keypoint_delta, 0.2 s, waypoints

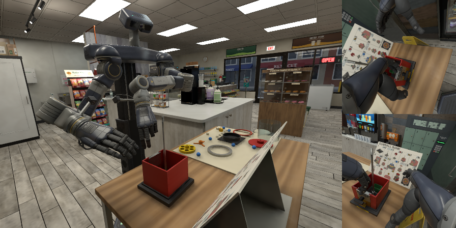R -169 223 467, 46 85 25, 78 -26 -57, 96, tips 15 -33 110, 21 126 110, 4 127 112, -12 127 108, -30 122 87. L -115 247 614, 6 98 19, -22 -18 96, 61, tips 15 -8 124, 24 -85 125, 6 -85 125, -10 -40 66, -21 -39 59. Base. Camera 1314, -1 22 98, 100 4 0

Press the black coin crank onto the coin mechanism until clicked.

R500500500t499499499i500500500m500500500r500500500l500501500 L511503500472510479511498481i500500500m500500500r500500500l500500500 B500500500
